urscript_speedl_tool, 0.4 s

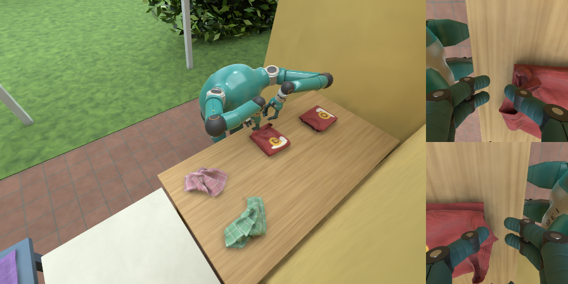R 256 876 872, 4 97 25, -60 -18 78, 19, tips 0 -19 145, 12 17 147, -12 17 146. L 373 876 965, -25 97 5, 54 18 -82, 18, tips 0 18 145, 12 -17 147, -12 -17 147. Base. Camera 1763, 2 76 65, 100 -2 0

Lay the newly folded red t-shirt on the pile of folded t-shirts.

speedl(in_tool([0.001, 0.000, -0.005, 0.00, 0.00, 0.00]), a=5) # right
rq_move(212) # right
set_thumb([0.000, -0.003, 0.001]) # right
set_index([0.000, 0.006, 0.000]) # right
set_middle([0.000, 0.004, -0.001]) # right
speedl(in_tool([0.000, 0.001, -0.002, 0.03, 0.00, 0.00]), a=5) # left
rq_move(218) # left
set_thumb([0.000, 0.000, 0.000]) # left
set_index([0.000, 0.000, 0.000]) # left
set_middle([0.000, 0.000, 0.000]) # left
set_base([0.000, 0.000, 0.000])
